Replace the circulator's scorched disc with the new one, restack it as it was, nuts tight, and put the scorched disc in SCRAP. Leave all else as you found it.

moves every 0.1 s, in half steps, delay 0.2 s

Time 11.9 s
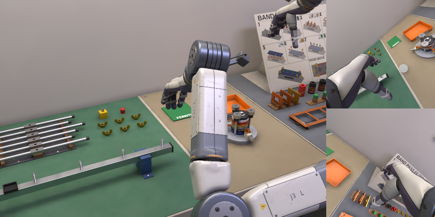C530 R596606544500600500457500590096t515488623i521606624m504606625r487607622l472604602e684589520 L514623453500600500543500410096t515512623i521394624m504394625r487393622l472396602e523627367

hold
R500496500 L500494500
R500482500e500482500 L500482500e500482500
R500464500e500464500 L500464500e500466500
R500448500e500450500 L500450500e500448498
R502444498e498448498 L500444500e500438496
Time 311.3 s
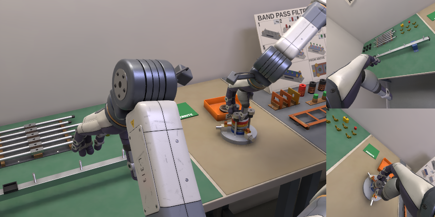C530 R552642486500600501452500588029t515525624i523568626m506568625r490541566l478539559e623562509 L476606385500600500572500430096t515512623i521394624m504394625r487393622l472396602e514610307

R500502502498392502500
R500502502500404502500
R500502504500420500500
R498502504498450500500
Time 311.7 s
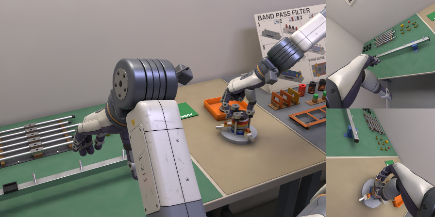C530 R553643486500600500404500529029t515525624i523568626m506568625r490541566l478539559e642565518 L476606385500600500572500430096t515512623i521394624m504394625r487393622l472396602e514610308

R498502502498478502500
hold
R500500500
hold
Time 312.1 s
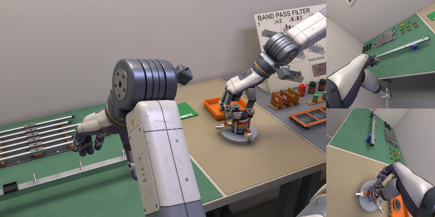C530 R552643486499600500400499498029t515525624i523568626m506568625r490541566l478539559e648568520 L476606385500600500572500430096t515512623i521394624m504394625r487393622l472396602e514610307

Rt500504500i500494500m500495500
R500500502500502500500
Rt500504500i500494500m500495500
R500500500500504500500t500504500i500494500m500495500
Ri500499499m500495500
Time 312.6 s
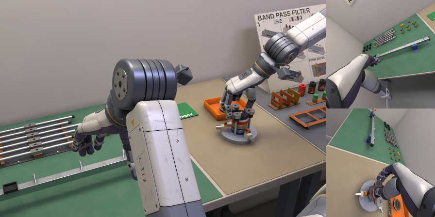C530 R552643486499600500400499499022t515527624i523564626m506565625r490541566l478539559e649568520 L476606385500600500572500430096t515512623i521394624m504394625r487393622l472396602e514610307

R500500500500504500500t500499500i500499499m500495500
R500500500500506500500t501507498i499494498m500497498
R500500500500516500500t502517495i499489497m500493496r500500497l501501498e492490494
R500500500500532498500t502519494i498489497
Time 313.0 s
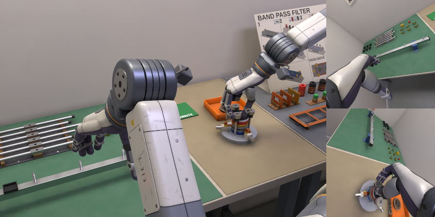C530 R552643486499600500400499502019t514528624i524563625m506561626r490541566l478539559e648568520 L476606385500600500572500430096t515512623i521394624m504394625r487393622l472396602e514610307

R500500500500556498500m500492497l501501497
R500500500500578500500t503518495i498490497r500500497
R500500500500596500500t504518494i498489496m499492496l500500498
R500500500500604500500t504520494i498488497m499491496r500500497l500500498e412478466
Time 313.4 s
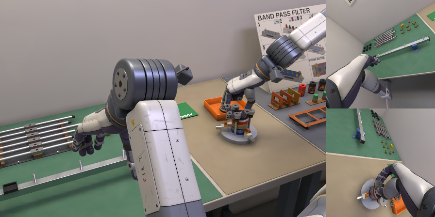C530 R552643486500600500404500529016t514530624i524561625m507561625r490541563l479540557e645566519 L476606385500600500572500430096t515512623i521394624m504394625r487393622l472396602e514610307

R498500500502608500500t504522493i498487496m499490496r500500497l500500498
R498500500502608500500t504525491i498486495m499489495l500501498
R500500500500608498500r500501497l500501498e408496449
R500500500498608498500t505525491l500501498
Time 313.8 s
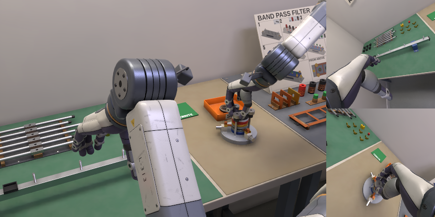C530 R552643487499600500447499585016t514529624i524560626m506560625r491540560l479540554e630563513 L476606385500600500572500430096t515512623i521394624m504394625r487393622l472396602e514610307

R500500500500608500500m500490495l500501498
R498500500500610500500t506526491r499501498
R498500500500608498500
R498500500498608498500e453524474
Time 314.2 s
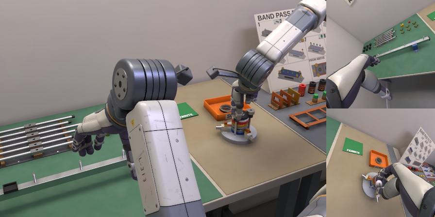C530 R552643487500600500509500600015t513530624i524560625m506560625r491541557l478541552e613564504 L476606385500600500572500430096t515512623i521394624m504394625r487393622l472396602e514610307

R498500500498608500500
R498500500500608500500
R498500502500608500500t508525490r500501500
R498500502498604502500
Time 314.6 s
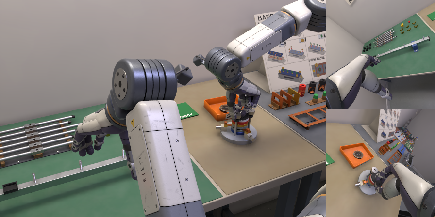C530 R553643486501600501580499559015t513530624i524560625m506560625r490542556l478542551e604569499 L476606385500600500572500430096t515512623i521394624m504394625r487393622l472396602e514610307

R498500502498596502500
R498500502498586502500
R500500504498582502500
R500500504498582502500e523506523
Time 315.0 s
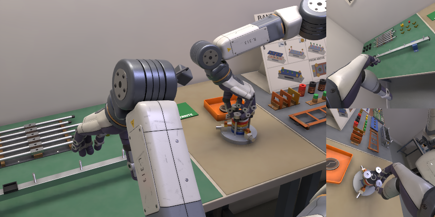C530 R552643486501600501600499495015t514530624i525561626m506560625r490543556l478542551e602575500 L476606384500600500572500430096t515512623i521394624m504394625r487393622l472396602e514610307

R500500504498584502500
R500500504500584502500
R500500504500582502500
R500500504498582502500
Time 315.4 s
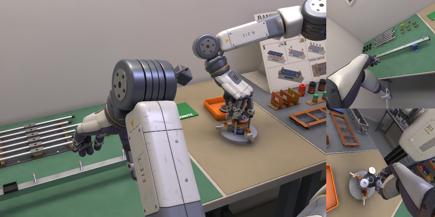C530 R552643486501600500582499443015t514530624i525561626m506560625r490543556l478542551e605577504 L476606384500600500572500430096t515512623i521394624m504394625r487393622l472396602e514610307

R500500504498582502500
R502498504498584502500e564484535
R502500502500582502500
R502500502500582502500
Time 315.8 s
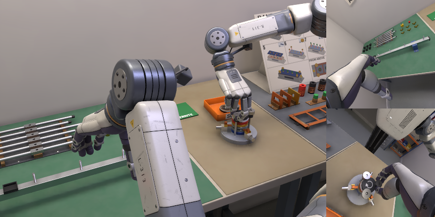C530 R552643486501600500539500408015t514530624i525560625m506560625r490543556l478542551e615577511 L476606385500600500572500430096t515512623i521394624m504394625r487393622l472396602e514610307

R500498502500582502500
R500498502500582504500t509525491i497486495
R502498502500584504500
R502498502500576502500
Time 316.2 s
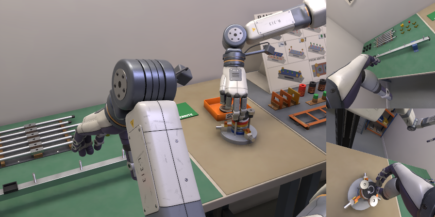C530 R552643486501600500485500401015t513530623i525560625m506561625r490543556l478542551e627573516 L476606385500600500572500430096t515512623i521394624m504394625r487393622l472396602e514610307

R500498502498556502500
R498498504500540504500t509525491m499486494
R498500504500532502500
R498500504500528502500
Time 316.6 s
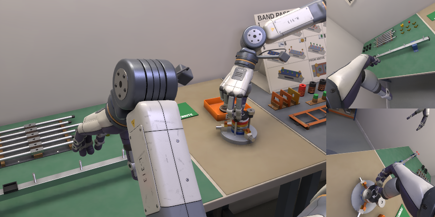C530 R553643486501600500446500416014t516531624i524558625m506562625r490543556l478542551e638567518 L476606384500600500572500430096t515512623i521394624m504394625r487393622l472396602e514610307

R498500504500528502500
R498500504500524502500
hold
R498500504500506500500
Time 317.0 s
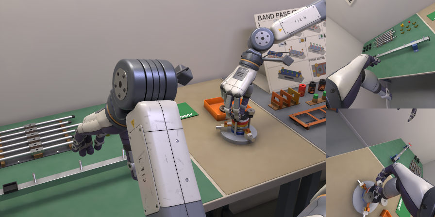C530 R553643486500600499429499430014t516531624i525558625m506563625r490543556l478542551e641563517 L476606384500600500572500430096t515512623i521394624m504394625r487393622l472396602e514610307

Rt505524491i497489496
hold
Rt505521493i497491497m499487495
R498498504502492500500t502509498i499496499m500494498
R496498504502480500500t500499500i500501500m500501500
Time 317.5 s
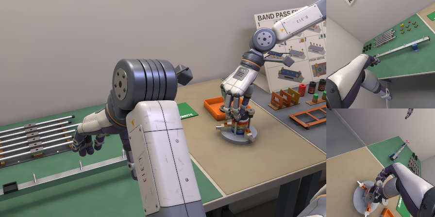C530 R553643486500600499426499432014t516531624i524558625m506563625r490543556l478542551e642561516 L476606384500600500572500430096t515512623i521394624m504394625r487393622l472396602e514610307

R496498504500456502500t500497500i501502500m500503500
R498498504500434502500t500496500i500504500m500505500
R498498504500418500500t500494500i500509500m500506500r500499502l500498502
R498500502500414500500t499496500i499509499m500503499r500498506l500499503
